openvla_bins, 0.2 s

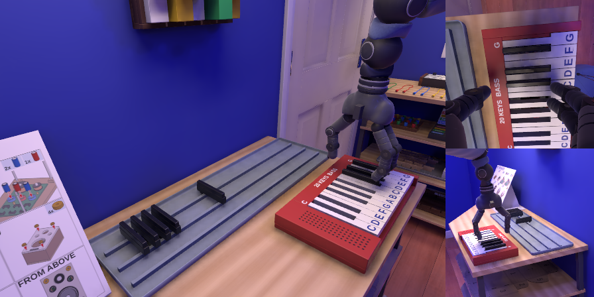R 330 31 720, 1 89 45, 63 34 -69, 102, tips 0 -62 177, 15 63 178, -15 61 178. Base. Camera 438, -3 -90 -43

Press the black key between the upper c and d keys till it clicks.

111 124 143 126 128 126 169 128 128 128 128 128 128 128 128 128 128 128 128
